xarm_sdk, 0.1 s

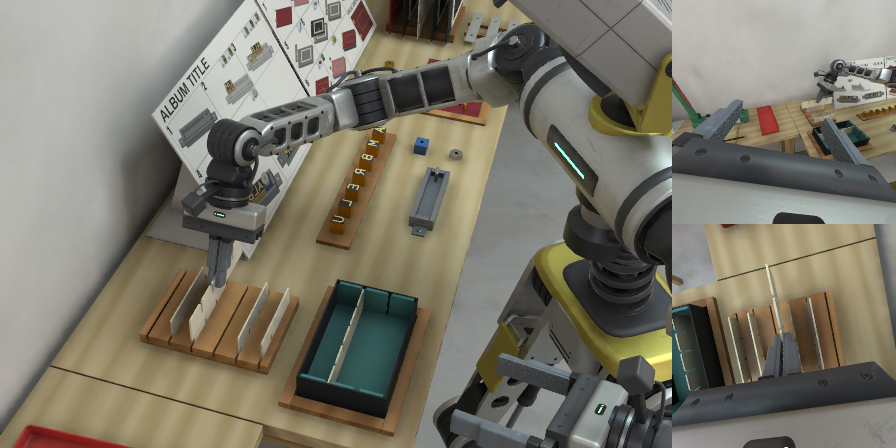R 535 -196 102, 24 34 -91, 82 -57 1, 1. L 356 286 357, 67 -73 -14, -74 -62 -28, 110. Base. Camera 687 748 1051, -25 -71 -66, -95 31 4
right.set_servo_cartesian([535.0, -196.3, 101.9, 179.5, -24.7, 55.6])
right.set_gripper_position(11)
left.set_servo_cartesian([355.9, 285.9, 356.6, -117.0, -71.8, -111.9])
left.set_gripper_position(850)
base.move(0.0, 0.0, 0.0)

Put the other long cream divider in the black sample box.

right.set_servo_cartesian([490.6, -166.6, 99.9, 179.9, -24.7, 55.5])
right.set_gripper_position(0)
left.set_servo_cartesian([355.9, 286.0, 356.6, -117.0, -71.8, -111.8])
base.move(-0.1, 0.0, 0.0)
